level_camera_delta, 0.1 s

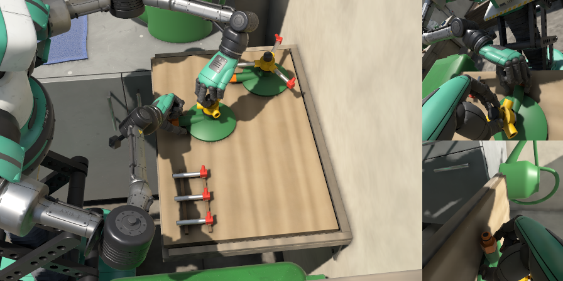R -71 1152 924, 65 74 14, -20 -1 98, 25, tips 15 19 124, 15 75 126, 6 43 74, -10 40 66, -21 39 60. L 7 1070 943, 0 100 -1, 66 1 75, 17, tips 15 -29 124, 23 -60 125, 6 -62 124, -10 -43 56, -22 -42 50. Base. Camera 1191, 1 80 60, 100 -1 0

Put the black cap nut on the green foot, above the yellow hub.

R500500500500500500499t500500500i500500499m500500500r500500500l501500500 L504500500501488502486t500496499i500502500m500502499r500500500l500500500 B500500500
